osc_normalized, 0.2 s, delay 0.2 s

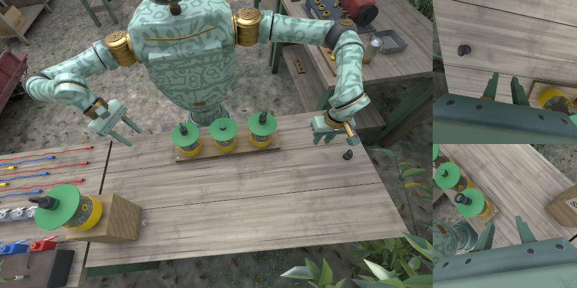R 432 -201 1059, 23 41 -88, 87 -50 0, 46. L 475 444 937, 0 -1 -100, -6 -100 1, 28. Base. Camera 814 117 1581, -51 -7 -86, 8 99 -12

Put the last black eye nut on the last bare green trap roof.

[0.000, 0.000, 0.000, 0.000, 0.000, 0.000, 0.17, 0.053, 0.259, -0.071, -0.007, -0.002, -0.025, 0.50, 0.000, 0.000, 0.000]
